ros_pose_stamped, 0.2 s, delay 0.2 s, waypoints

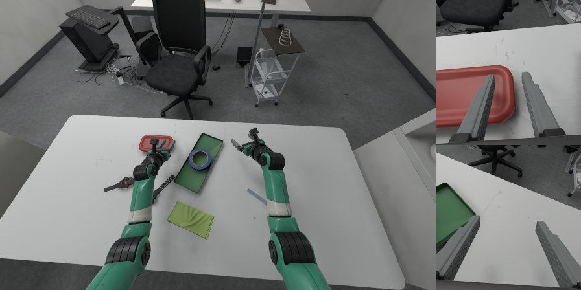R 621 -77 98, 70 32 -63, 41 -91 -1, 79. L 595 283 54, 83 3 -56, 3 -100 0, 38. Base. Head 5 62. Camera 264 6 695, 46 4 -89, 9 -100 0
right_pose: {position: {x: 0.6214, y: -0.0767, z: 0.0978}, orientation: {x: -0.885, y: -0.186, z: -0.417, w: 0.092}}
right_gripper: {position: 0.0793}
left_pose: {position: {x: 0.5949, y: 0.2830, z: 0.0539}, orientation: {x: -0.883, y: -0.013, z: -0.469, w: 0.007}}
left_gripper: {position: 0.0376}
base: {forward: 0.0000, left: 0.0000, turn_left: 0.000}
head: {pan: 0.089, tilt: 1.087}

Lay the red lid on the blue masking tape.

right_pose: {position: {x: 0.6213, y: -0.0766, z: 0.0978}, orientation: {x: -0.884, y: -0.188, z: -0.417, w: 0.093}}
left_pose: {position: {x: 0.5951, y: 0.2820, z: 0.0381}, orientation: {x: -0.884, y: -0.010, z: -0.468, w: 0.007}}
base: {forward: -0.0005, left: -0.0004, turn_left: -0.001}
head: {pan: 0.095, tilt: 1.087}
